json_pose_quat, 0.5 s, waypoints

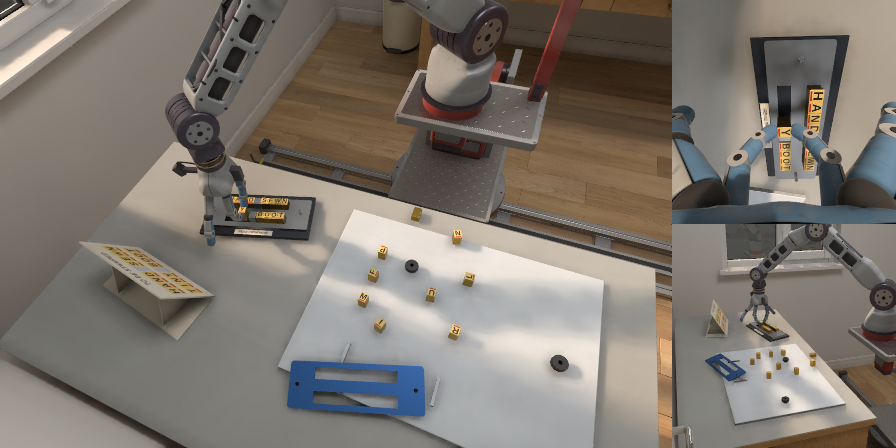R 793 -374 61, 0 -1 -100, -96 -28 0, 126, tips 18 -98 131, 18 104 128, -18 15 150, -18 -15 149. Camera 1184 109 758, -50 -29 -82, -39 92 -8
{"arm": {"position": [0.793, -0.374, 0.061], "rotation": [0.004, 0.801, -0.599, 0.004], "gripper": 0.126, "thumb": [0.018, -0.098, 0.131], "index": [0.018, 0.104, 0.128], "middle": [-0.018, 0.015, 0.150], "ring": [-0.018, -0.015, 0.149]}}

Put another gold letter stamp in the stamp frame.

{"arm": {"position": [0.792, -0.372, 0.054], "rotation": [0.020, 0.795, -0.606, 0.000], "index": [0.018, 0.104, 0.129], "middle": [-0.018, 0.005, 0.147], "ring": [-0.018, -0.004, 0.146]}}
